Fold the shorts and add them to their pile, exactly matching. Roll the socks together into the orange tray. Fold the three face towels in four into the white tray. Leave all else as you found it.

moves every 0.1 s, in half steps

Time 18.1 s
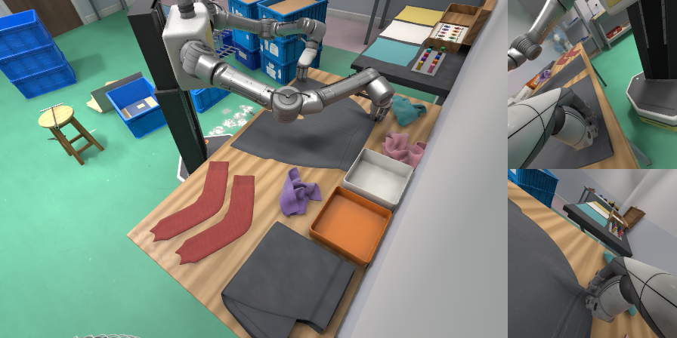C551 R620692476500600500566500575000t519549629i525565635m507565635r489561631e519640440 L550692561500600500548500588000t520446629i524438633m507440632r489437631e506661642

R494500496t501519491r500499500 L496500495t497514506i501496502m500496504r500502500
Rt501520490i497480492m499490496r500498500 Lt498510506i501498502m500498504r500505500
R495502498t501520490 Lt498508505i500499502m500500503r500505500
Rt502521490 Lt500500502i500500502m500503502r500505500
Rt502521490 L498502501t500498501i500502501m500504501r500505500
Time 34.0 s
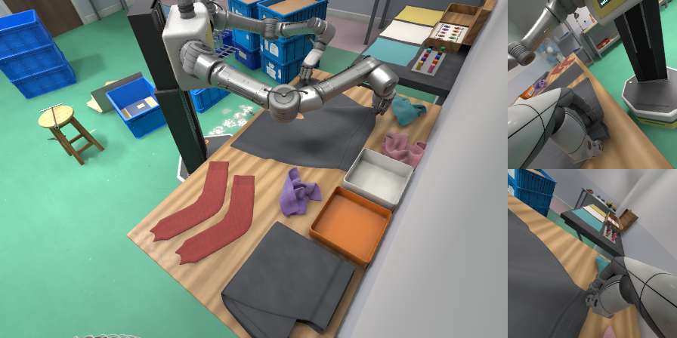C551 R617678471500600500567500574000t519550631i523565637m506560636r489553631e517634433 L556691559498600496561504579038t515474634i525421635m506420635r489419631e511657633

Rt503525487
Rt503525487 L497504497t500501501i500502500m500502500r500502500
Rt503525487 L497504497t500496499i499504499m500502499r500505500
Rt503525487 L495504498t501484497i499510498m500505499r500506500
Rt503525487 L494504496t503472492i499515496m500508498r500505500
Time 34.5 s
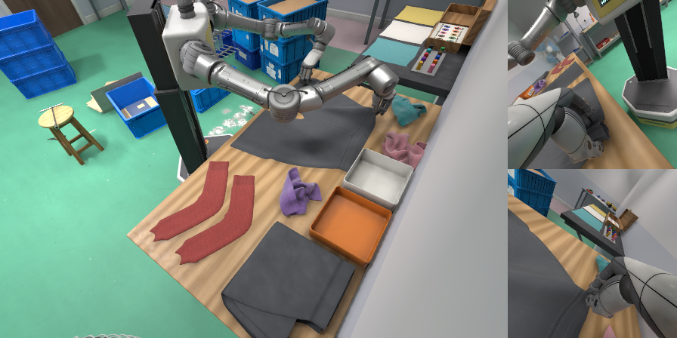C551 R617678471500600500567500574000t519550631i523565637m506560636r489553631e517634434 L556691558498600497561504579037t514476634i525423635m506423635r489423631e511658633

Rt503525487 Lt503467488i499518495m500509497r500503500
Rt503525487 L495500498498500501500t502477491i499515496m500509498r500504500
Rt503525487 Lt500487495m500507499r500505500
Rt503525487 L495498498t500488495i499512496m500506499r500505500
Rt503525487 L495500498t500487495i498513496m500506499r500505500
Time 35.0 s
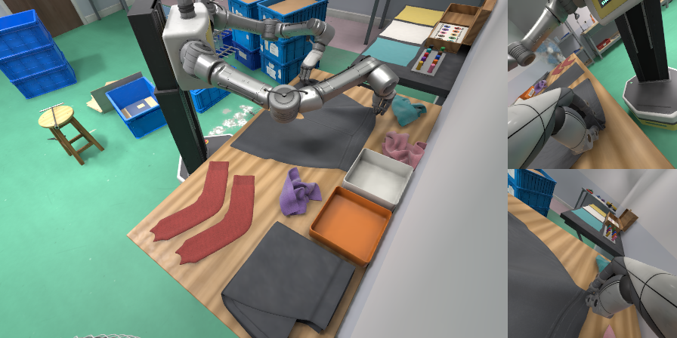C551 R617678471500600500567500574000t519550631i523565637m506560636r489553631e517634433 L555692557497600496561505579000t519450628i524434633m507434633r489431631e510658633

Rt503525487 L495500498t500488496i498512497r500504500
Rt503525487 L495500498498500501500t500486495i498514496r500503500
Rt503525487 L495500498t500486494m499506498r500503500
Rt503525487 L495502498t501484493i499516495m499508498r500503500
Rt503525487 L495502498t501482491i499517493
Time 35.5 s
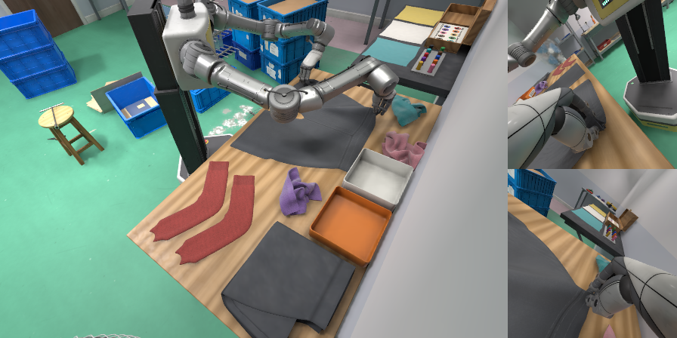C551 R617678471500600500567500574000t519550631i523565637m506560636r489553631e517634433 L554692556497600495561506579000t519451629i524435635m506435634r489437631e510659632

Rt503525487 L495502498t501481491i498518493m500508497r500502500
Rt503525487 L493502499t501480490m500509496r500502500
Rt503525487 L493502499498500501500t501480490
Rt503525487 Lt502480490i498519493
Rt503525487 Lt502479490
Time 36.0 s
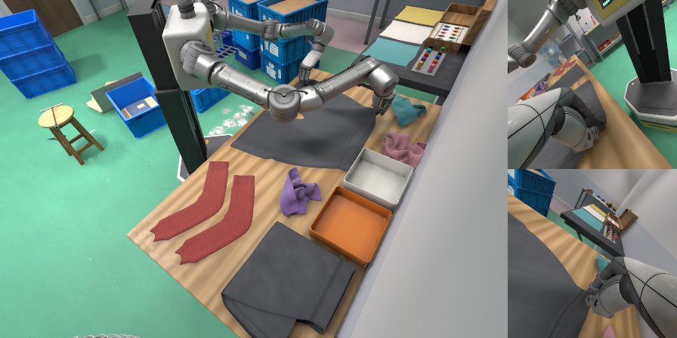C551 R617678471500600500567500574000t519550631i523565637m506560636r489553631e517634433 L553692556496600494561507579000t519451630i525436635m506436634r489440631e510659632

Rt503525487 Lt502479490r500501500
Rt503525487 L498502501t502479489m500510496
Rt503525487 Lt502479489i497519492r500501500
Rt503525487 Lt502478489
Rt503525487 Lt502478489
Rt503525487 Lt502478489
Rt503525487 Lt502478489i498520492r500501500
Rt503525487 Lt502478489
Rt503525487 Lt502478489i497520492
Rt503525487 Lt502478489
Rt503525487 L496498500t502478489m500511496
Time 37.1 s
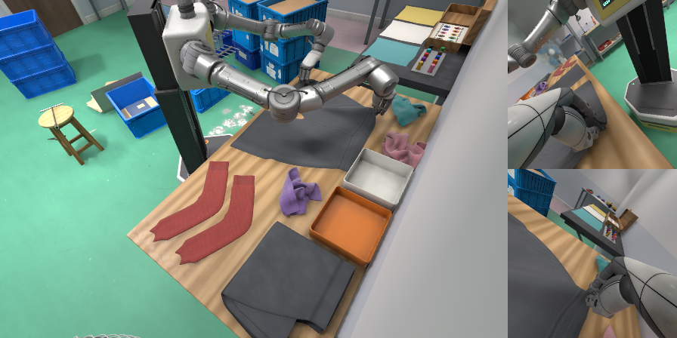C551 R617678471500600500567500574000t519550631i523565637m506560636r489553631e517634433 L553691556496600494561507579000t519451630i526436635m506436635r489442631e510659632

R496496502t503525487 L495490498502500499500t502478489
Rt503525487 L494480496502498499500t502477489
R496494500500502500500t503525487 L492470497502498499500t502477488i497520492m499511495r500501500
R496492500t503525487 L491464495502498499500t502476488
R496492500t503525487 L491460493501498497500t502476488i496521492
